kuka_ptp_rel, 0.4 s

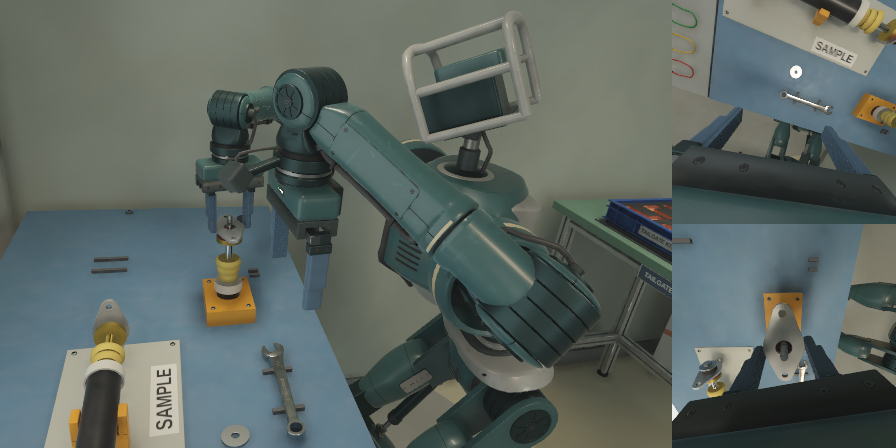R joints 115 19 -93 86 -66 97 -43, 447 -38 186, -1 1 -100, -93 -36 1, 54. L joints 142 60 -104 102 -57 114 -119, 359 307 285, 1 -1 -100, 26 -96 1, 110. Torso joints 250. Base. Camera 421 854 603, -17 -89 -41, -98 14 10

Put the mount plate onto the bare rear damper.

R: PTP_REL {A1 -0.16, A2 0.30, A3 -0.23, A4 0.67, A5 -0.61, A6 -0.47, A7 0.17}
R: GRIP(44.4)
